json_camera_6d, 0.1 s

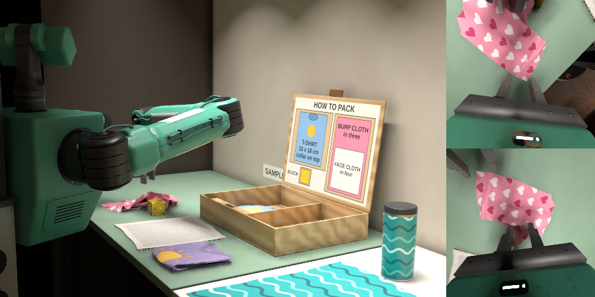R -252 99 1903, -1 95 31, 53 -26 81, 33. L -387 114 1930, 17 99 2, -50 10 -86, 38. Base. Camera 493, 0 -99 -15
{"right": {"position": [-0.252, 0.099, 1.903], "rotation": [-0.851, -0.175, 0.495, 0.525, -0.260, 0.810], "gripper": 0.033}, "left": {"position": [-0.387, 0.114, 1.930], "rotation": [0.850, -0.132, -0.511, -0.501, 0.102, -0.859], "gripper": 0.038}, "base": [0.000, 0.000, 0.000]}

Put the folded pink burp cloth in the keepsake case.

{"right": {"position": [-0.247, 0.098, 1.910], "rotation": [-0.889, -0.140, 0.436, 0.458, -0.284, 0.843], "gripper": 0.035}, "left": {"position": [-0.388, 0.113, 1.930], "rotation": [0.887, -0.129, -0.444, -0.432, 0.109, -0.895], "gripper": 0.038}, "base": [0.000, 0.000, 0.000]}
